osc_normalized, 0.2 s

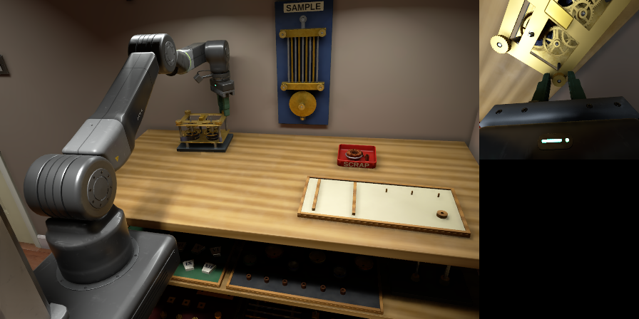R 826 -34 119, 0 0 -100, 71 70 0, 30. Base. Camera -381 -472 592, 84 27 -47, 27 -96 -8

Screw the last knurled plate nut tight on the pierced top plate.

[0.002, -0.001, 0.000, -0.002, -0.003, 0.660, 0.45, 0.000, 0.000, 0.000]
